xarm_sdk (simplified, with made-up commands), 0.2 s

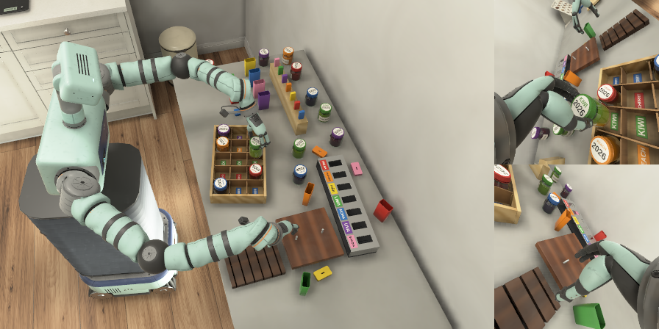R 674 -359 983, 0 0 -100, 87 50 0, 72, tips 12 -3 105, 18 81 105, 3 82 105. L 636 -1 1010, 0 0 -100, -64 77 0, 39, tips 12 -11 104, 18 -64 105, 3 -62 105. Base. Camera 521 -878 2158, 5 56 -82, 100 -9 0
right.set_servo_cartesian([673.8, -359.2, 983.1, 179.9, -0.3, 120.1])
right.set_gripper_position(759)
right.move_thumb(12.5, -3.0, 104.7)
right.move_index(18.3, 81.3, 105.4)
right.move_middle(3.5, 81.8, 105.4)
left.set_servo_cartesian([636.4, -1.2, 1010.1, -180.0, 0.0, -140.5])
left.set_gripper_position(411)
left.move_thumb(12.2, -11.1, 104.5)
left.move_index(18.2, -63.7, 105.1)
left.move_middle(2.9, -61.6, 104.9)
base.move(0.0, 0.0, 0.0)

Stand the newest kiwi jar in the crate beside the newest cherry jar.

right.set_servo_cartesian([673.9, -358.7, 983.2, 180.0, -0.3, 120.1])
right.set_gripper_position(760)
right.move_thumb(12.5, -2.9, 104.7)
right.move_index(18.2, 81.5, 105.4)
right.move_middle(3.6, 82.1, 105.3)
left.set_servo_cartesian([638.2, 0.7, 979.4, -180.1, 0.0, -140.0])
left.set_gripper_position(253)
left.move_thumb(13.8, -32.7, 100.4)
left.move_index(17.5, -49.9, 102.1)
left.move_middle(3.3, -54.0, 102.9)
base.move(0.0, 0.1, 0.0)
